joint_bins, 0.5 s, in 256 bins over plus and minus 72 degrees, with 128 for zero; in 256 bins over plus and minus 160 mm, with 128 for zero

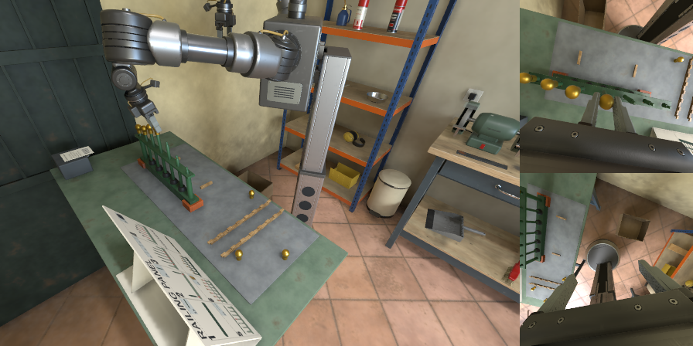R joints 156 17 -125 129 -41 42 -159, 360 -139 507, 0 0 -100, 0 -100 0, 110. L joints 103 43 -113 100 -67 23 26, 499 278 273, -16 -25 -95, -85 53 0, 24. Torso joints 907. Base. Camera -37 1026 710, 14 -79 -60, -98 -21 6

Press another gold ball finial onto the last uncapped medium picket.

128 128 128 128 128 128 128 255 129 128 128 130 128 127 129 88 128 128 128 128
